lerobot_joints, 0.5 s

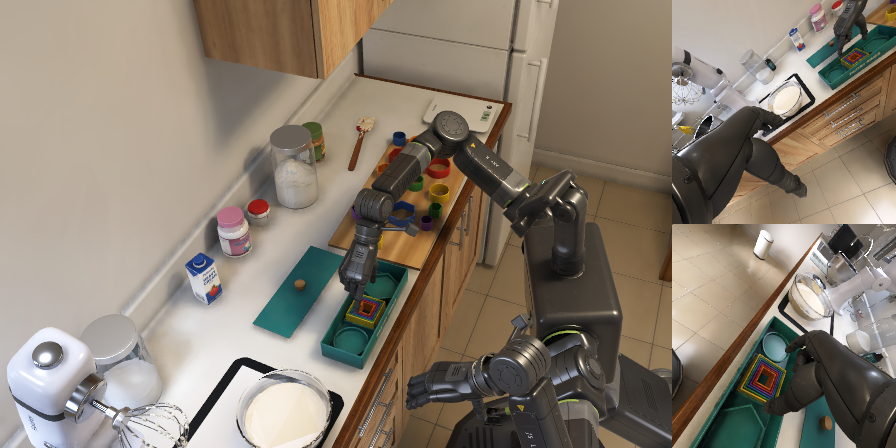R joints -51 147 71 99 124 -49 -14, 484 -31 93, 0 -1 -100, 34 94 -1, 59, tips 15 -4 124, 15 97 125, 6 44 74, -10 40 66, -21 39 59. L joints 141 79 -67 107 112 -112 20, 303 374 283, 0 0 -100, -94 34 0, 96, tips 15 12 123, 21 -106 124, 4 -106 125, -13 -107 122, -28 -104 102. Torso joints 202. Base. Camera 371 1023 1331, 11 -72 -69, -99 -10 -6
{"right_j1.pos": -50.6, "right_j2.pos": 146.8, "right_j3.pos": 70.5, "right_j4.pos": 98.7, "right_j5.pos": 123.6, "right_j6.pos": -49.4, "right_j7.pos": -13.7, "right_grip.pos": 61, "right_thumb_x.pos": 14.5, "right_thumb_y.pos": -3.5, "right_thumb_z.pos": 124.3, "right_index_x.pos": 15.0, "right_index_y.pos": 97.1, "right_index_z.pos": 125.4, "right_middle_x.pos": 6.4, "right_middle_y.pos": 43.5, "right_middle_z.pos": 73.8, "right_ring_x.pos": -10.1, "right_ring_y.pos": 40.4, "right_ring_z.pos": 65.8, "right_little_x.pos": -21.3, "right_little_y.pos": 39.4, "right_little_z.pos": 59.3, "left_j1.pos": 140.8, "left_j2.pos": 79.0, "left_j3.pos": -66.9, "left_j4.pos": 106.9, "left_j5.pos": 112.2, "left_j6.pos": -112.2, "left_j7.pos": 19.6, "left_grip.pos": 100, "left_thumb_x.pos": 15.1, "left_thumb_y.pos": 12.0, "left_thumb_z.pos": 123.1, "left_index_x.pos": 21.1, "left_index_y.pos": -105.7, "left_index_z.pos": 124.2, "left_middle_x.pos": 4.0, "left_middle_y.pos": -106.2, "left_middle_z.pos": 125.3, "left_ring_x.pos": -12.5, "left_ring_y.pos": -106.9, "left_ring_z.pos": 121.5, "left_little_x.pos": -28.1, "left_little_y.pos": -104.4, "left_little_z.pos": 102.2, "t1.pos": 202.0, "forward.pos": 0.0, "left.pos": 0.0, "turn_left.pos": 0.0}

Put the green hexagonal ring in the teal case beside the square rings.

{"right_j1.pos": -43.6, "right_j2.pos": 134.8, "right_j3.pos": 67.0, "right_j4.pos": 109.2, "right_j5.pos": 121.3, "right_j6.pos": -50.4, "right_j7.pos": -8.0, "right_grip.pos": 40, "right_thumb_x.pos": 14.7, "right_thumb_y.pos": 8.0, "right_thumb_z.pos": 124.4, "right_index_x.pos": 15.0, "right_index_y.pos": 85.1, "right_index_z.pos": 125.4, "right_middle_x.pos": 6.4, "right_middle_y.pos": 43.4, "right_middle_z.pos": 73.2, "right_ring_x.pos": -10.2, "right_ring_y.pos": 40.0, "right_ring_z.pos": 66.0, "right_little_x.pos": -20.9, "right_little_y.pos": 39.5, "right_little_z.pos": 59.4, "left_j1.pos": 140.8, "left_j2.pos": 79.0, "left_j3.pos": -66.9, "left_j4.pos": 107.0, "left_j5.pos": 112.2, "left_j6.pos": -112.2, "left_j7.pos": 19.7, "left_grip.pos": 100, "left_thumb_x.pos": 15.1, "left_thumb_y.pos": 12.0, "left_thumb_z.pos": 123.1, "left_index_x.pos": 21.1, "left_index_y.pos": -105.7, "left_index_z.pos": 124.2, "left_middle_x.pos": 4.0, "left_middle_y.pos": -106.2, "left_middle_z.pos": 125.3, "left_ring_x.pos": -12.5, "left_ring_y.pos": -106.9, "left_ring_z.pos": 121.5, "left_little_x.pos": -28.1, "left_little_y.pos": -104.4, "left_little_z.pos": 102.2, "t1.pos": 202.1, "forward.pos": 0.1, "left.pos": 0.0, "turn_left.pos": 0.0}
